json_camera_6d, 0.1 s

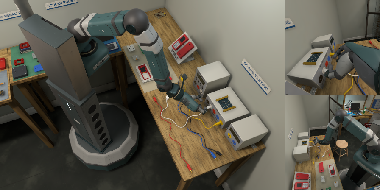R 317 49 1187, 82 8 56, 28 81 -52, 18, tips 17 24 106, 17 70 107, 6 44 74. Base. Camera 1908, -2 -56 -83
{"arm": {"position": [0.317, 0.049, 1.187], "rotation": [0.497, -0.587, -0.639, 0.276, 0.805, -0.525], "gripper": 0.018, "thumb": [0.017, 0.024, 0.106], "index": [0.017, 0.070, 0.107], "middle": [0.006, 0.044, 0.074]}, "base": [0.000, 0.000, 0.000]}

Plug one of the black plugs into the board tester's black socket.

{"arm": {"position": [0.315, 0.045, 1.189], "rotation": [0.496, -0.588, -0.639, 0.280, 0.805, -0.523], "gripper": 0.018, "thumb": [0.017, 0.024, 0.106], "index": [0.017, 0.070, 0.108], "middle": [0.006, 0.044, 0.074]}, "base": [0.000, 0.000, 0.000]}
